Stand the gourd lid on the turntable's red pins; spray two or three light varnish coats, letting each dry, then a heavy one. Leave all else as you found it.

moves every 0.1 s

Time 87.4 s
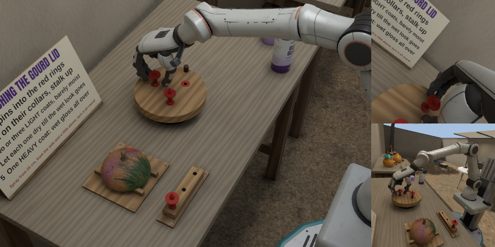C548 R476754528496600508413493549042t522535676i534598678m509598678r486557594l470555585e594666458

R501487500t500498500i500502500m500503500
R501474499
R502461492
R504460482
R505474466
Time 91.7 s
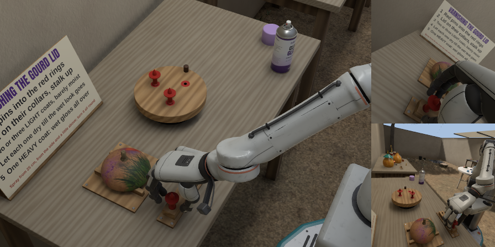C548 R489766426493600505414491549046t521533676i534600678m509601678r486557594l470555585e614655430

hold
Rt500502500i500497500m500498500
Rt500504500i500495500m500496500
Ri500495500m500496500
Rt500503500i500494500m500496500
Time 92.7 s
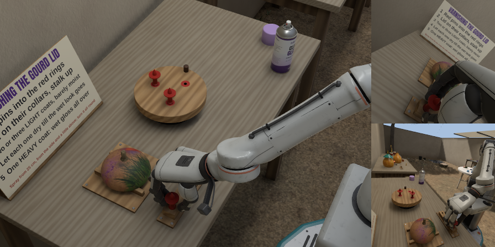C548 R489766425492600505414491550026t522540676i534586678m509590678r486557594l470555585e614655430

Rt500503500i500494500m500495500
Rt499504500i500494500m500495500
Rt499505500i499494500m500495500
Rt500505500i499494500m500495500
Rt500505500i500494500m500495500
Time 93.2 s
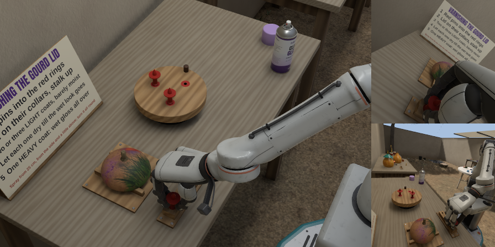C548 R489766425492600504414491550013t521546677i534578679m509582678r486557594l470555585e614655430

Rt500501500i500499499m500495500
Rm500495500
Ri499499499m500495500
Rt501505499i500497499m500499499
Rt501508498i499495499m500499498r500500497l500500498
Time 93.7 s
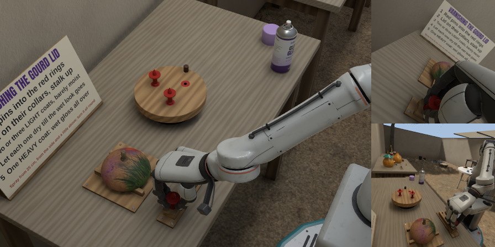C548 R489766425492600505414491550008t521547677i534577678m509576677r486557594l470555585e614655430

Rr500500496l501500496
Ri499495499r500500496
Rr500500496l501501496
Ri499494498r500500496l501501496
Rt501506499r500501496
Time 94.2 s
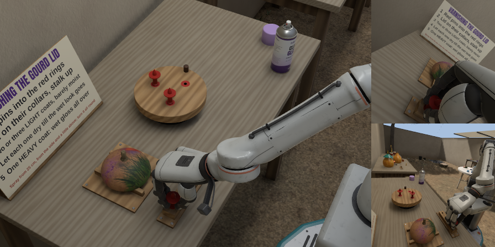C548 R489766425492600504414491550006t521548676i534576678m509575676r486557587l470556578e614655430

Rt501507498r500501496l500501497
R501497501m500499500r500501496l500501497
R501489501r499501496l500501497
R501479502t502507498r499501497l500501497
R501473509t502508498i498494498r499502498
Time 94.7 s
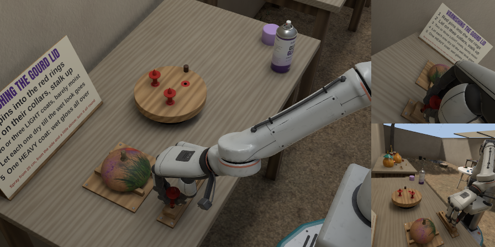C548 R489760426492600504414491550005t521549676i534576678m509575676r486558581l469558573e616655430

R502474519r500502498l500501498
R504480534500500499500t502509498m500499499l500501499
R505485546501500499500i498493498m500498499r500502499
R505487553t502511498
R505487553t502512497i498491497m500497499
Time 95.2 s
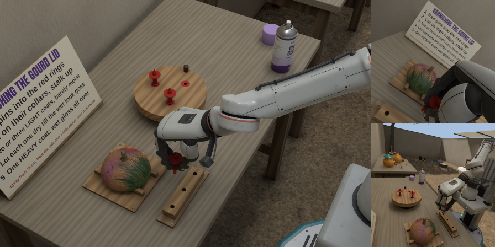C548 R491751448493600505413492549005t521549676i534576679m509574676r486561580l469559572e623654434

R505487552501500499500
R505488552
R505487554502501500500
R506487552502501500500
R506487552502500499500
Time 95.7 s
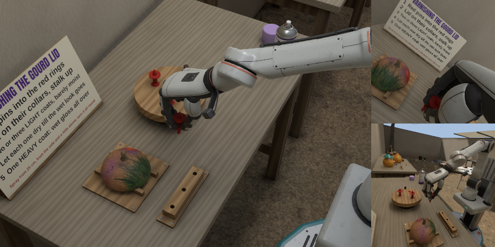C548 R494744477495600506413492549004t521550676i534576678m509574676r486561580l469559572e625654436

R505488552
R505488553
R505487553502501500500
R505487553
R506488552502500499500
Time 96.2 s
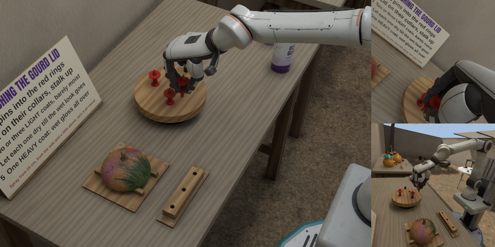C548 R496738505496600508413493549004t521550676i534576678m509574676r486561580l469559572e620654440

R506488552
R505489550
R505498545502500500500
R504509537
R503518521
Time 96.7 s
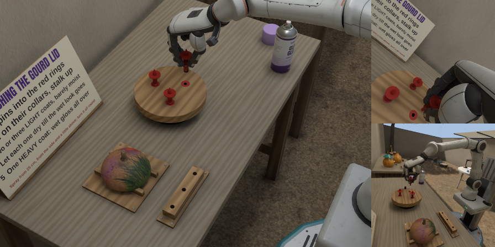C548 R498737529497600509413493549004t521550676i534576678m509574676r486561580l469559572e612657449

R502520507
R501512499
R501503499t503508498i498493497m499499499
R501499499
hold
hold
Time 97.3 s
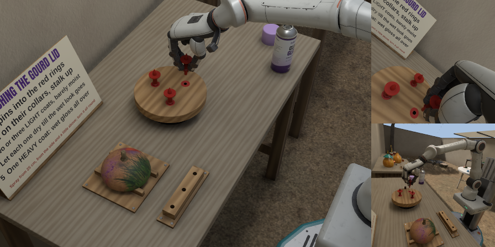C548 R498742530497599510413492549004t521550676i534576678m508573675r486561580l469559572e611657450

hold
R501499499
hold
R501499499
Rt502509497i497492497
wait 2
R501500499t502510498
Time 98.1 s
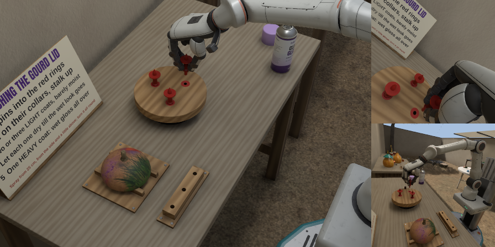C548 R498742530497599510413492549004t521550676i533576678m508573675r486561580l469559572e611657450

R501502498500500499500i498491497
R501504498
R501505498499500499500t503511497m500499500
R501505497
R501504497
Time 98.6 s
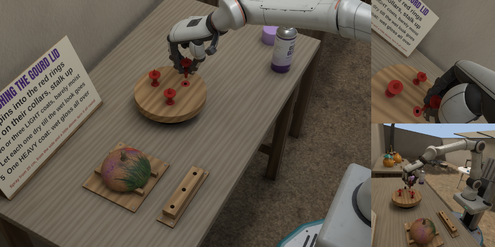C548 R499745529498600509413494549003t521550676i534576678m508573676r486561580l469559572e610657450

R501504497500500499500
R501504498499500499500
R501505498
R501504498499500499500
R500504498
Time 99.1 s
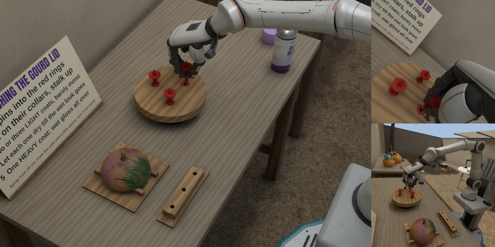C548 R499747528500600508413496549003t521550676i534576678m508573676r486561580l469559572e610658451

R500504501
R500504502
R500503503
R500503503
R501504502
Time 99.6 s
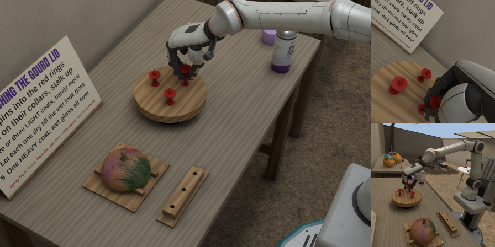C548 R498750529501600508413497549003t521550676i534576678m508573676r486561580l469559572e608658452

R501505500
R501505499
R501505499
R502505499
R502504499
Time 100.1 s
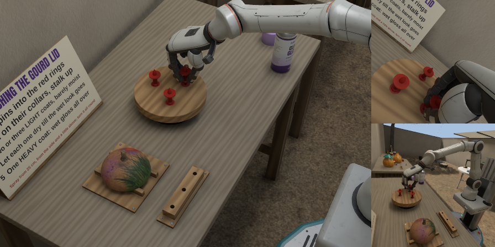C548 R498753529500600508413497549003t521550676i534576678m508573676r486561580l469559572e607659453

hold
hold
hold
Rt501506498i499494498
Rt500501500i500499500m500499500
R501499500t500499500i500501500m500501500
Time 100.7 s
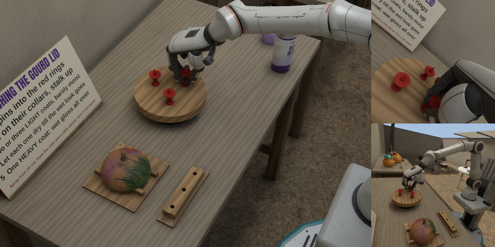C548 R498754529500600508413497549005t520549676i534577679m508573676r486561580l469559572e607659453

Rt500499500i499502500m500502500
Rt500498500i499502500m500503500
Rt500498500i500503500m500504500
Rt501493500i501514501m500511501r500499502l500499502
Rt501488500i500517500m500517502r500500505l501497508
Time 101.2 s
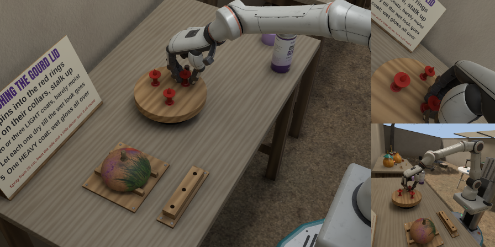C548 R498754529500600508413497549020t521544676i534587679m508582676r486561581l469559573e607659453

Rt501486500i500515499m501518502r500498506l501498505
Rt500492500m501512501r500495507l502497505
Rt500498500r500496506l501498504
Rm500502500r500498505l501498504
hold
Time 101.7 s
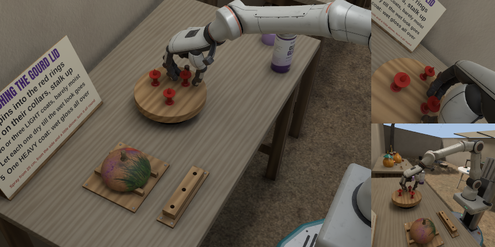C548 R498754529500600508413497549042t521534677i534598678m509598678r486556591l470554582e607659453

Rt500501500r500500503l500500502
Rr500501502l500501502
Rr500501502
hold
R501494499t500496500i500504500m500504500
R500483499
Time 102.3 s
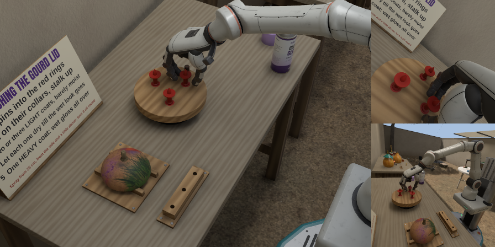C548 R498753529500600508413497549043t521534677i534599678m509599678r486557594l470555584e608659452

R496477491
R488481475500500501500
R480488461499500501500
R477492455499500501500
R477495454499500501500
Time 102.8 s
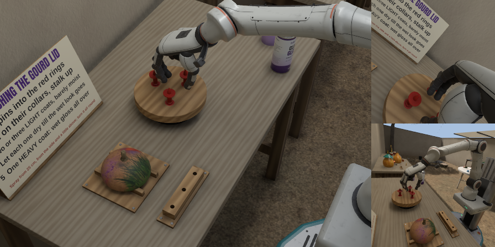C548 R490745514499600507413496549050t521531677i534602678m509602678r486557594l470555584e609657447

R477495453499500501500
R477495453499500502500t500506500i500495500m500495500
R476495453498500502500
R477496454i500495500m500495500
R477495454498500502500t500504500i500495500m500495500
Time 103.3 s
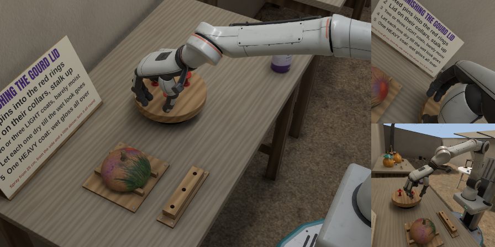C548 R477743489497600505413495550039t521536677i534597678m509597678r486557594l470555584e606658442

R476495453t500504500i500495500m500495500
R477495454499499502500t500504500
R477496454498499502500t500503499m500498499r500500499
R478496456t500501500m500499500r499500500
R481496462499500501500
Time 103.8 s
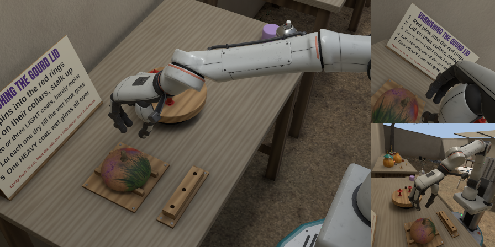C548 R463741463494600503413494550029t522541676i534592678m509592677r486557593l470555584e599660438

R486496471499500501500r500500501
R492497482
R498498493499500501500m500501500
hold
R501498501
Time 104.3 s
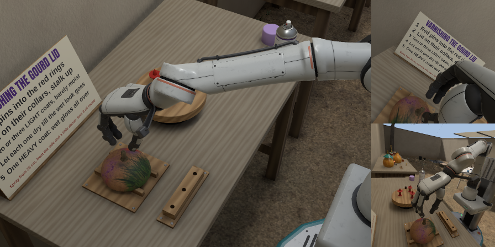C548 R459740454493600502414493550030t521541677i534592678m509592678r486557594l470555584e596661436

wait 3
R502499501
hold
R502498501
hold
hold
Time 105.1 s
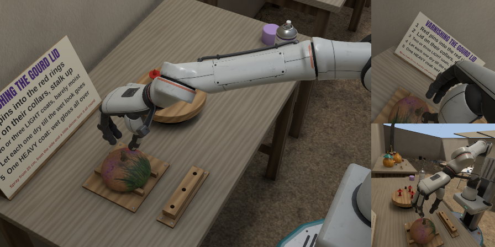C548 R459740455493600502414493550030t521541677i534592678m509593678r486557594l470555584e596661436

R501508502t500502500i500498500m500498500
R501516502t500503500i499499500r500500499
R501521502t500507499i499497500m500497499r500500496l501501497
R501519501t500501500i500499500m500499500r499500500l501500500
R502518501t500503499i500497499m500497499r500500499l500500499
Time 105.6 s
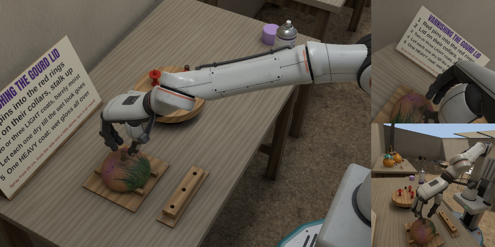C548 R458748455493600502414493550023t522546676i533589678m509590677r486557592l470556583e594662436

R502515500t500498500i501500500m500500501r500500502l500500502
R502508500i500501500
hold
hold
R501498501t500501500i500498500m500496499
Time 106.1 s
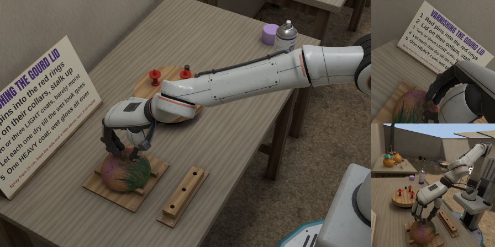C548 R459753455493600502414493550025t521544676i533590678m509590678r486557594l470556584e593662436

Rt500503500i500496500m500494499
hold
Rt500503500i500496500m500495500
Rt500503500i500496500m500496500
Ri500496500m500496500
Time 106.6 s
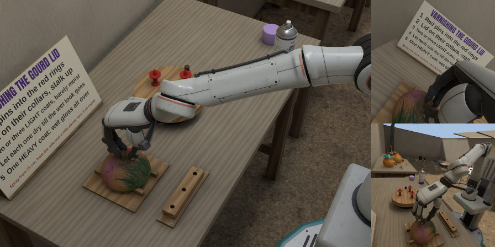C548 R458752455493600502414493550013t522548676i534584678m509581678r486557594l470556584e593662436

Rt500503500i500496500m500495500
Rt500503500i500496500m500496500
Ri500495500m500495500
Rt499503500i500495500m500496500
Rt499500500i500499500m500501500
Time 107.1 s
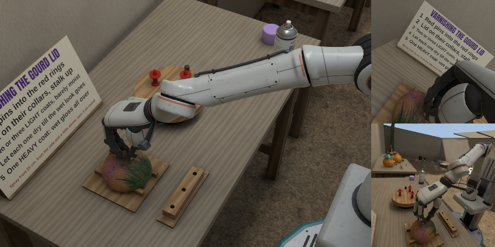C548 R458752455493600502414493550004t521551676i534578679m509574678r486557594l470556584e593662436

Rt500504499i499499499m500500499r500500498l501500498
Rt501504499i499499499r500500496l501500496
Rt501505499i499497499m500497499r500500496
Rr500500496l501501496
Ri499496499r500500496l501501496
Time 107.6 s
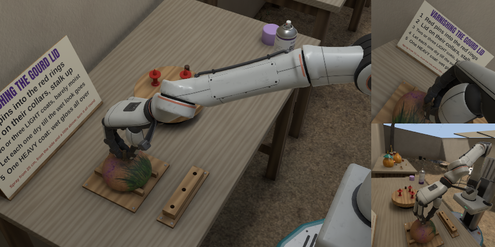C548 R458753455493600502414493550003t521553676i534579678m509574677r486557589l470556579e593662436

Rt501504499i499495499r500501496
Rr500501496l500501497
hold
Rr499502498
hold
hold
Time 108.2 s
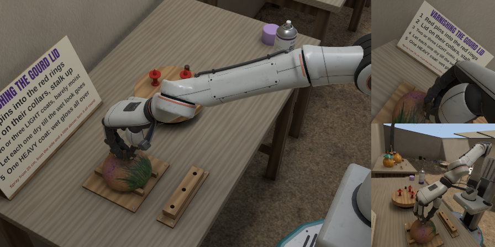C548 R458752455493600502414493550002t521552676i533579679m509573677r486559584l470558576e593662436

R502489500
R502479502
R506473513
R512473525
R517473536t502505499r500501499
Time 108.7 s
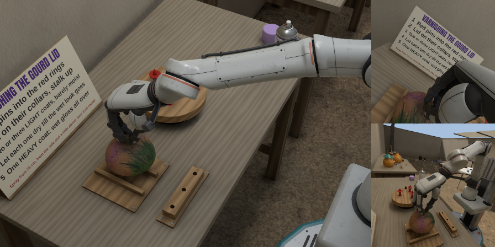C548 R462741462493600502414493550002t521552676i533579679m509573677r486559584l470558576e597660437

R519473541
R520475543
R520474543t502506498i499495498l500501499
R520474544500500500500r500501498l500501498
R520474543t502507498m500499500r500501497
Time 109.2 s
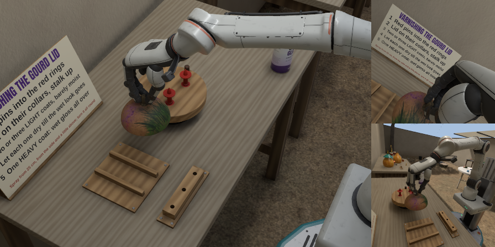C548 R472728486493600502413493550002t521553676i534579678m509573677r486560582l469559574e605658442

R520474543l500501498
R520475543i499494498
R520475543
R519474542
R519474543
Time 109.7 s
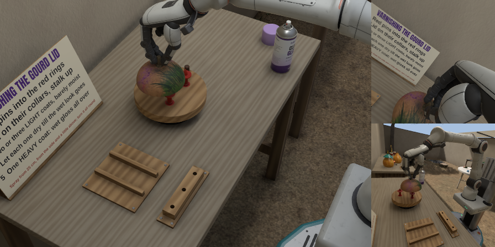C548 R482714509493600502413493550001t521553676i534579678m509573677r486561580l469559573e609657446

R519480542500500500500
R516501533t502506499r499501499
R511522521
R506529510
R503523502
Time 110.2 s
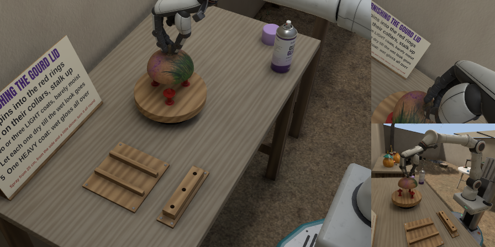C548 R488720522493600501413493550001t521553676i534579679m509573677r485561580l469560573e608658450

R501512499
hold
R501499499
hold
hold
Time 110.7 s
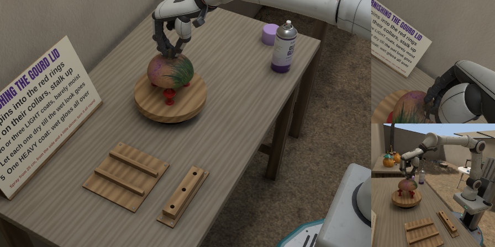C548 R488722522493600502413493550001t521553676i534579679m509573677r485561580l469560573e609658450

R501501500
R500503500
R500505500499500500500
R500505500
R501504501499500500500
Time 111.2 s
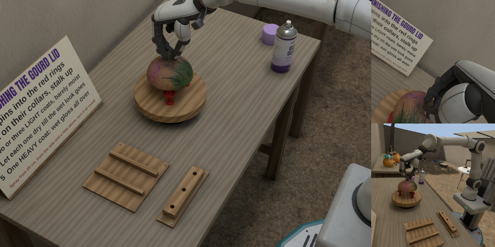C548 R488725522493600501413494550001t521553676i534579679m509573677r485561580l469560573e608658451

R501504500
R500505500499500500500t503506498
R500505500
R501504500
R501504500
